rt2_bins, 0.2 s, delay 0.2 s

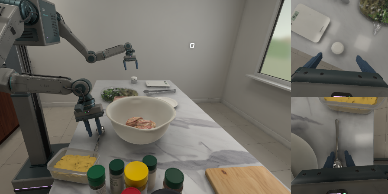R 469 -620 41, 20 -17 -96, -98 1 -21, 32. L 707 283 139, 15 -36 -92, -95 -32 -2, 110. Camera 574 -1234 462, 17 91 -38, 98 -17 5

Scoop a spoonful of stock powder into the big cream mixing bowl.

0 128 128 124 128 128 128 181 128 128 128 128 128 128 0
